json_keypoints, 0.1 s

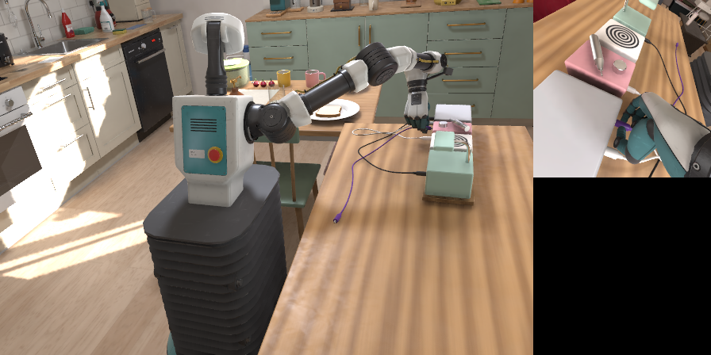R 453 -602 827, 18 -23 -96, -97 12 -21, 1, tips 18 35 105, 19 57 107, 7 45 63, -10 43 56, -22 42 51. Base. Camera -1057 -579 1468, 82 32 -47, 31 -95 -10
{"arm": {"points": [431.4, -574.1, 941.4, 462.7, -602.8, 828.7, 442.6, -600.3, 824.4], "thumb": [17.7, 35.1, 105.5], "index": [18.6, 56.6, 107.2], "middle": [6.7, 45.0, 62.5], "ring": [-10.0, 43.2, 55.8], "little": [-21.8, 42.0, 50.8]}, "base": [0.0, 0.0, 0.000]}

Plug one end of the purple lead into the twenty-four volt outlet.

{"arm": {"points": [431.2, -575.5, 941.3, 462.3, -604.2, 828.6, 442.9, -601.8, 824.4], "thumb": [20.7, 53.1, 95.5], "index": [22.6, 39.5, 96.2], "middle": [6.7, 45.0, 63.2], "ring": [-10.2, 43.4, 55.7], "little": [-21.5, 42.2, 50.9]}, "base": [0.1, 0.0, 0.000]}
